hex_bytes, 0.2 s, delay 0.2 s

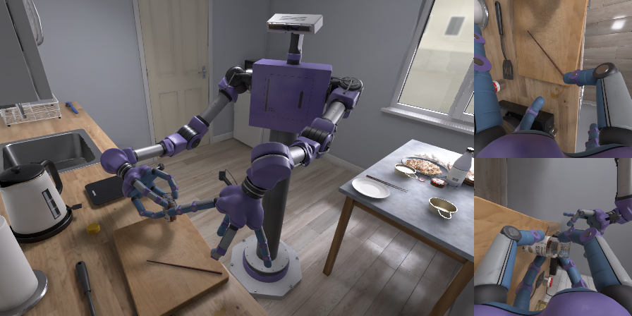R -207 538 655, 82 28 -50, -20 -68 -71, 48, tips 0 -36 179, 30 -2 177, -2 31 178, -39 2 178. L -29 521 478, -44 89 -8, 12 15 98, 60, tips 0 40 171, 146 0 158, 0 -40 171, -146 0 158. Camera 1572, 2 48 88, 100 -4 0

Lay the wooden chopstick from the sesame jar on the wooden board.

7407DA61073E751836D528008008008008008008008008008008008008068007DC800800800B11800800800800800800800800800800800800
